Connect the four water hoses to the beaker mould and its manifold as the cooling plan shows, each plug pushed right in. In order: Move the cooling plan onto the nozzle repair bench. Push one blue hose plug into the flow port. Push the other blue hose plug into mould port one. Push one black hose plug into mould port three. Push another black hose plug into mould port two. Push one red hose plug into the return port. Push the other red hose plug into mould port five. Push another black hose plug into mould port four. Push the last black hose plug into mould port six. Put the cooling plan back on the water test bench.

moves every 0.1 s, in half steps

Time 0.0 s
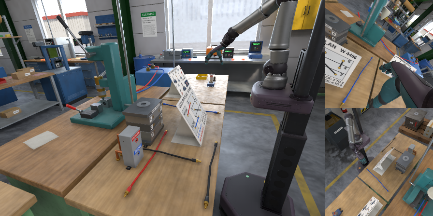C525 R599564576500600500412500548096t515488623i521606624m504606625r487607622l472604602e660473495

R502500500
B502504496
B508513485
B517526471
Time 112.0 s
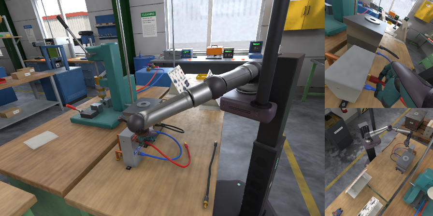C525 R474633431479597511547500588000t516536606i519556608m507546562r490543556l478542551e556559422

R504498500
R507498501
hold
R504500500
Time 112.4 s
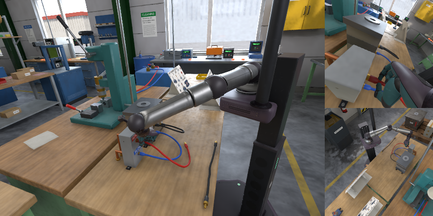C525 R474633431479597511546500589000t516536606i519555608m507546562r490543556l478542551e557558421

hold
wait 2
R502498499t504517489i504483488m500499502r500499501l500500501
Rt502503497i501498496m500499506r500498503l500499503
Rt501491500i499513499m500498508r500498508l500499505
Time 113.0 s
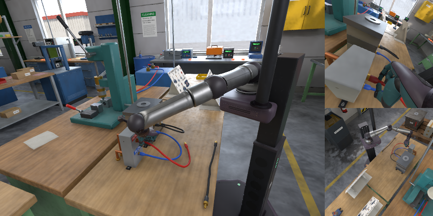C525 R474633431479597511546500589000t516535605i519556607m507544566r490542558l478541553e557558421

Rt501490500i498516500m500499506r500499505l501498507
R504498500t500487501i497515500m500500506
Rt500494501i499506501r500500502l501499503
Ri500501500
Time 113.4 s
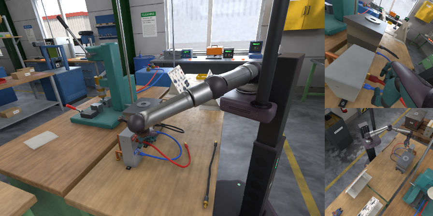C525 R474633431479597511546500589020t517523606i517572607m507544573r490541563l479539559e557558421

Ri500498500r500500502
Rr500500502
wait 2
R504496503
R510478502500502500500
R518458504500504500500
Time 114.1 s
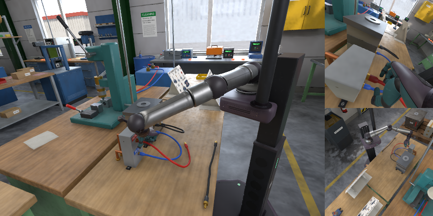C525 R474633431479597511546500589019t517523607i517570607m507544574r490541566l479539559e557558421

R545442512497516499500
R575440526497528499500
R602458538496542500500
R616486547497550499500
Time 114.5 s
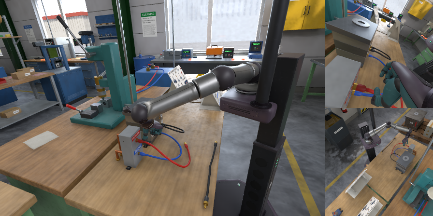C525 R484624434480597512557501582019t517523607i517570607m507544574r490541566l479539559e563546416

R619516552499554498500e539466475
R616538556498556496500e526484481
R610556557500556496500
R605566557499556498500
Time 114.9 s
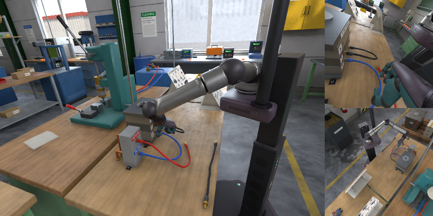C525 R503628443486598516579502561019t517523607i517570607m507544574r490541566l479539559e570540412

R602576554501556497500
R598582552502558499500
R594586549504558500500
R588588546507558501500
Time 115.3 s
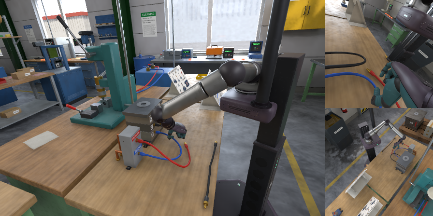C525 R517640451491598520593501536019t517523607i517570607m507544574r490541566l479539559e569543412

R577584538509550500500
R558576528507540501500e482550505
R539562518504526500500
R521548509
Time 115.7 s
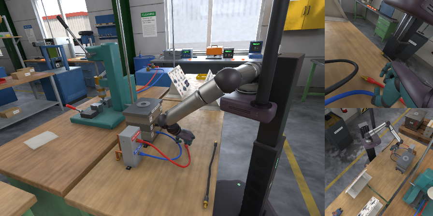C525 R530655457498596526600500508019t517523607i517570607m507544574r490541566l479539559e566550413

R512528505500506500500
R505514502
R503504501500502500500
hold
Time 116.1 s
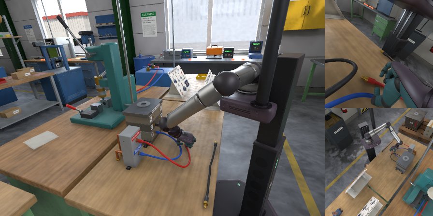C525 R531658457498596527600500505019t517523607i517570607m507544574r490541566l479539559e565552413

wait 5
R502500499
hold
hold
hold
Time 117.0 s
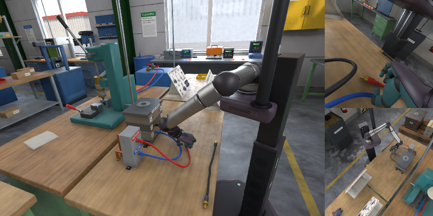C525 R531659457499596527600500505019t517523607i517570607m507544574r490541566l479539559e565553413

R510514502500492500500t500503500i500497500
R516530500502484499500t500505500i500495501
R516540500503484501500
R512542501501488502500t500503500i500495500
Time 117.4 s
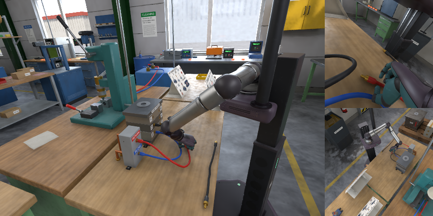C525 R532662457497596527599500511013t517527607i517566608m507544574r490541566l479539559e567555412

R506534499i501494500
R504526500500498500500t500502500i501494500
R503516501t500503500i501495500
Rt500505499i501494499
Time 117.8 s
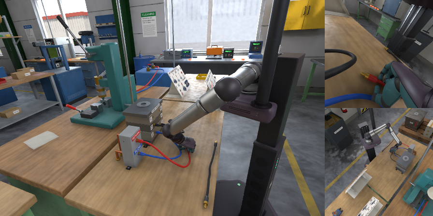C525 R533667457495596527599501514009t518528607i519559608m507544574r490541566l479539559e567558412

Rt499506499i500494499
Rt499501499i500495500
Ri501495500
Ri501495499
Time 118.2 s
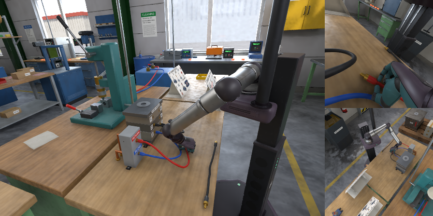C525 R532667457495596527599501514005t519528607i519553608m507544574r490541566l479539559e567558412

Ri501495499
Ri500498499
Rt499510496i501492495m500500499r500500499l500500499
Rt500519491i503485489m500500497r500500497l500500497
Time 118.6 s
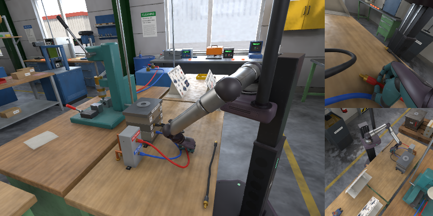C525 R532667457495596527599502514002t519530607i521550608m507544573r490541565l479539559e567558411

Rt502525486i504480483
Rt502524486i503480483m500500497r500500497l501500497
Ri505479482m500500497r500500497l501501498
Rt502523485m500500497l501501498
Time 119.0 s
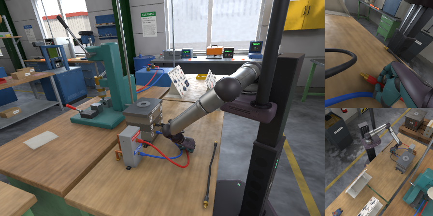C525 R532667457495596527599501514000t519533607i519551608m507544570r490541562l479539556e567558412

Rt502523485i505478481m500500497r500500497l500500498
Rm500500497l500500498
Rm500500497r500501497l500500498
R507498501m500500497l500501498
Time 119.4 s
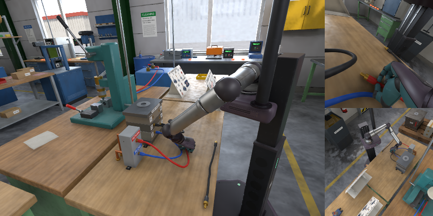C525 R532667457495596527599501513000t519533607i519551609m507544566r490541559l479540553e567558412

R507482501t502523484r499501498
R511454494496498497500m500501498r499501498l500501499e515472490
R515414485495498498500t502524484l500501499e528436485
R514380479490494498500t502524483i505477479r500501499e539408484
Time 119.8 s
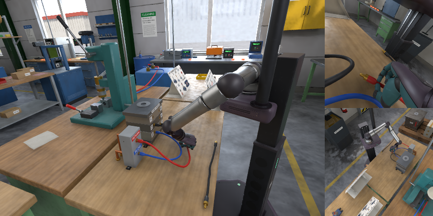C525 R534659456496597525599500514000t518533608i519552609m507545563r490542556l478541551e569554410

R507364483487492500500i506476479e536392495
R488366502483486502500
R460382531483482507500
R437404556482476512500
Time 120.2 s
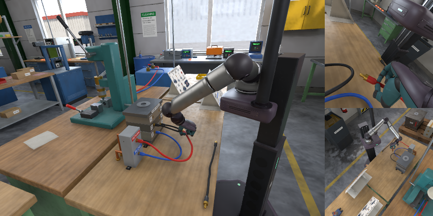C525 R531638456492598516597504522000t518533608i519552609m507545563r490542556l478542551e574536411

R421426577483472518500
R419446582482468526500
R423464580481464533500
R431476571479462536500
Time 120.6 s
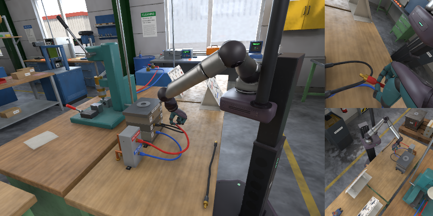C525 R517629468476597502590521538000t518533608i519552609m507545563r490542556l478542551e570525418

R443486562476462540500e489446547
R454492554474462541500
R465496544472462540500
R473498535471462538500
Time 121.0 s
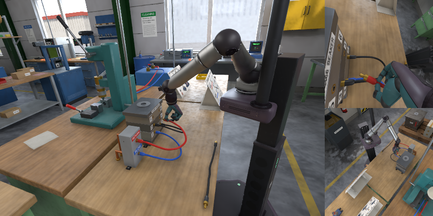C525 R508628476457588480573547551000t518533608i519552609m507545563r490542556l478542551e568516427

R482498526471464538500
R490498519471466536500
R497498511471468534500t502525482
R501496506470470532500
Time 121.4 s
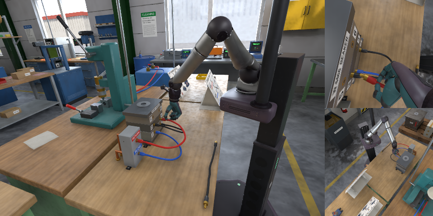C525 R505627478448575459554566553000t518533608i519551609m507545563r490542556l478542551e565504445

R503496501469470530500e484458627
R502494499471474527500
R499494498474476523500
R497494499480482518500
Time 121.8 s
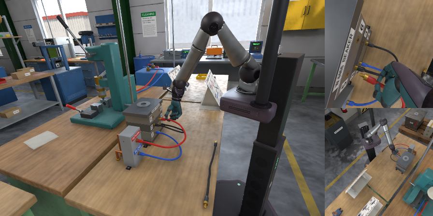C525 R505626477445556438533582546000t518533608i519551609m507545563r490542556l478542551e562498464

R494496501484486513500t502522485i505479482r500501499
R494498501t501517489i504483487m500501498l500501499
R496498502495496503500t500513492i503486490
Rm500500499
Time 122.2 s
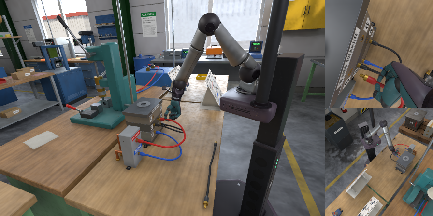C525 R503626477446551433527586543001t519533609i519552609m507546561r490543555l478543550e561499470

Rm500499501
Rl500499501
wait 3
Rl501500500
R504500498
hold
hold
R504498500
hold
hold
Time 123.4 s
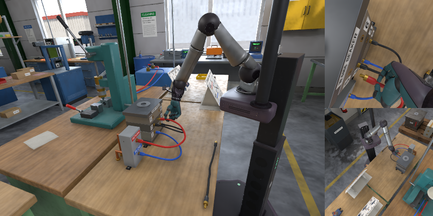C525 R504626477446551433527586543001t519533609i519552609m507545562r490543555l478542551e560499471

hold
R493496504502502508500
R486496508505504513500
R480496513506506520500
R481496515508506519500
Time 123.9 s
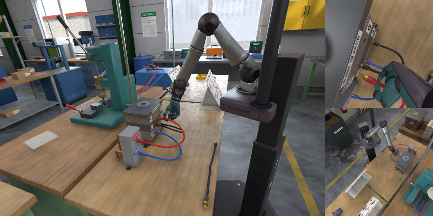C525 R501625478442548435523587544001t519533609i519552609m507545562r490543555l478542551e561498472

hold
hold
R500498500501502502500
hold
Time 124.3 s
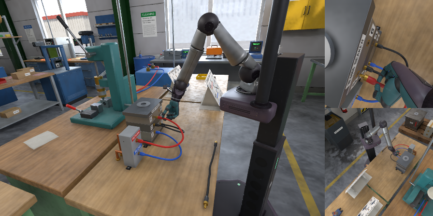C525 R499625479438547437519587546001t519533609i519552609m507545562r490543555l478542551e561498474

hold
hold
hold
R501500502502498504500
R497502504503498505500
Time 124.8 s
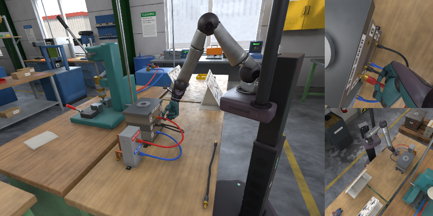C525 R499625479438547437519587546001t519533609i519552609m507545562r490543555l478542551e560498474

R497502504
R496500502
R496498502
R495498503
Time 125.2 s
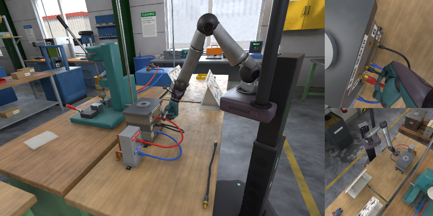C525 R498626480437546437517587547001t519533609i519552609m507545562r490543555l478542551e560499474

R493498504
R493498504
R495498503
hold
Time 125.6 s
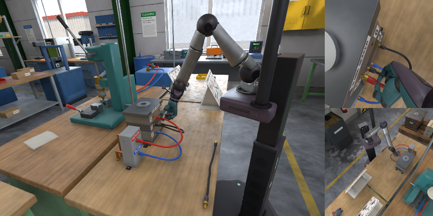C525 R496626480437546437517587547001t519533609i519552609m507545562r490543555l478542551e559499474

R501498502
Rt500515491i503485489
Rt501518489i504483487
Rt501520487i504481485
R496498502499500503500t502523485i505479482
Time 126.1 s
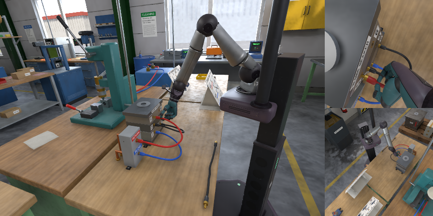C525 R496626480437546437517587547001t519533608i519551609m507545562r490543555l478542551e559499474

R489498506t502525483i506477480
R481498508t502525482i506477479
R476496511
R474496511
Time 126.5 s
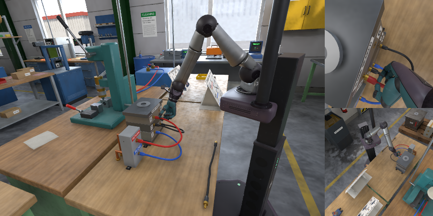C525 R495626480437545437516587546000t518533608i519551609m507545562r490543555l478542551e558500475

R471494513i506477480
R469494514
R466494513
hold
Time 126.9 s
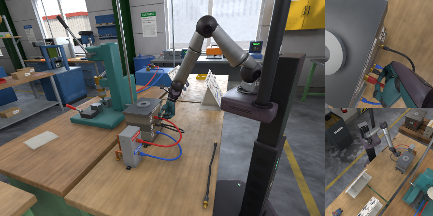C525 R493625481438546437516587546000t518533608i519552609m507545562r490543555l478542551e558501475

R473494510
hold
hold
R481496508
R495498503
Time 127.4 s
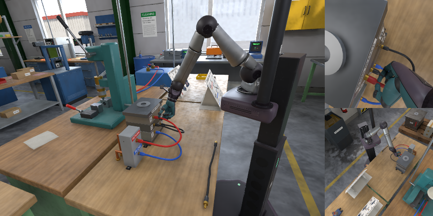C525 R493625481437546437516587546000t518533608i519552609m507545562r490543555l478542551e558501475

R503500501
R508500498
R508500498
R506500499
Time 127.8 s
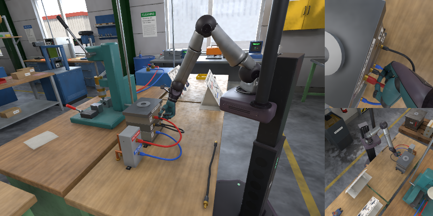C525 R494626481437545437516587547000t519533608i519552609m507545562r490543555l478542551e558500476

R503500501
hold
hold
Rt502525484r500500501
Rt501518489i503486487m500500502r500499502l500499501
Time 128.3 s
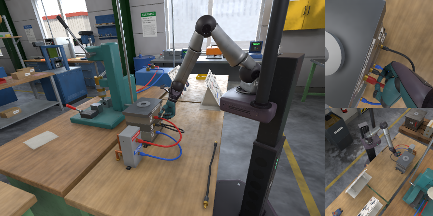C525 R494626481437545437516587546000t518533608i519551609m507545562r490543555l478542551e558500476

Rt499503495i500504496m500499504r500499503l501498505
R504498498t499494497i498517498m500497509r500498508l501498507
Rt498490499i497518499m499498508r500498505l501499506
Rt498488501i498515501m499500506r500499503
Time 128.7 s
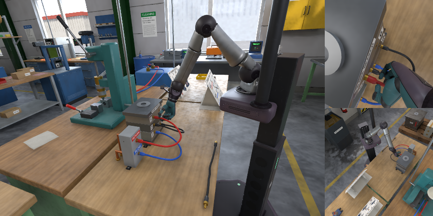C525 R494626481437545437516587547011t518528606i517566607m507542570r490541562l479539557e558500476

Rt499494501i499505501m500501504r500500502l500500502
Rt500499500
Rr500500502
Ri500499500r500500502
R503498501
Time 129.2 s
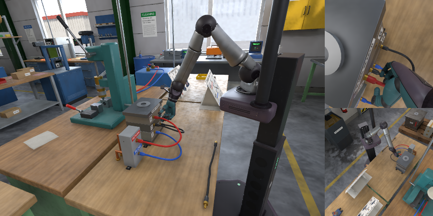C525 R494626481437545437516587546019t517523606i517571608m507543574r490541566l479539559e558500476

hold
R506496503
R517484511502496499500e511490494
R531466520504488500500e523476497
R550446509508472498500
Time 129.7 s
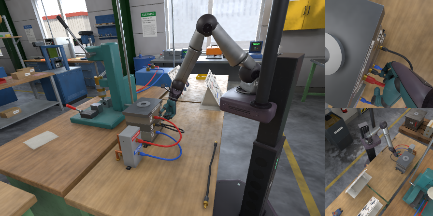C525 R496624483438546436515587548019t517523606i517571608m507543574r490541566l479539559e560499475

R566434492514456497500
R572436468517444498500
R570446449520436499500
R564460434519432501500
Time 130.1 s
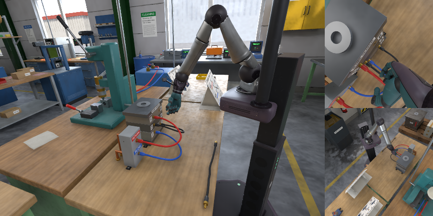C525 R507614479458553426502582557019t517523606i517571608m507543574r490541566l479539559e570490473

R560472425520430503500
R555486421519432506500
R551498414518432508500e529486473
R547510406516432509500
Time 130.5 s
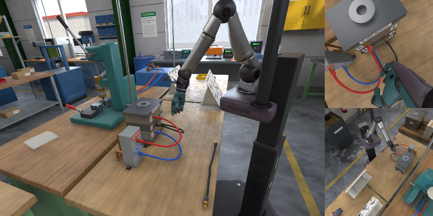C525 R517611466487561422476575562019t517523606i517571608m507543574r490541566l479539559e577486469

R546520400516434512500
R543530393517436514500
R542538389517440516500
R540546381519442519500
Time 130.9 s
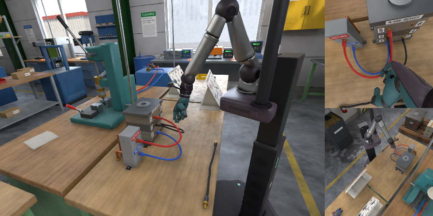C525 R525616449511568427449566555019t517523606i517571608m507543574r490541566l479539559e578486465

R539552379518448520500
R536552385516456521500
R533550396515464519500
R529548403516470521500
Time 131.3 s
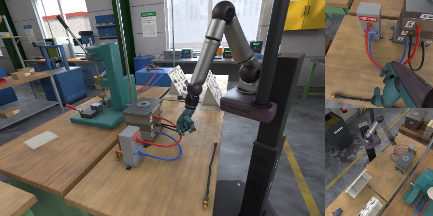C525 R530624432520575438430556545019t517523606i517571608m507543574r490541566l479539559e572490464

R528550396517472523500
R529552385517474527500
R529556371518476529500
R533560362520480533500
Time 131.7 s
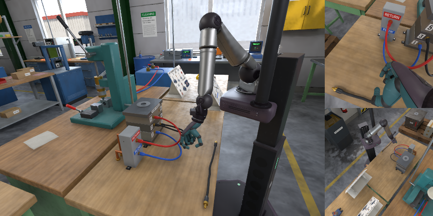C525 R535634413519585451416540536019t517523606i517571608m507543574r490541566l479539559e560500465

R535564361521484534500
R537568362523488535500
R538570364523492535500
R536570376522496533500
